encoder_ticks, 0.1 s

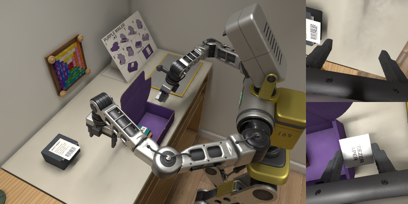R joints 81 36 -80 110 -115 93 78, 470 -118 117, 34 -4 -94, -11 -99 0, 54. L joints 91 38 -72 63 -100 99 -72, 586 292 202, 14 -1 -99, -99 9 -14, 90. Torso joints 364. Base. Camera 178 819 1010, 25 -68 -69, -94 -34 0
2971,2454,1133,3304,740,3105,2941,54,3084,2479,1227,2764,906,3176,1232,90,364,0,0,2048

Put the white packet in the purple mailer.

2974,2330,1124,3217,725,3112,2965,52,3084,2479,1227,2764,906,3175,1232,90,364,0,0,2048
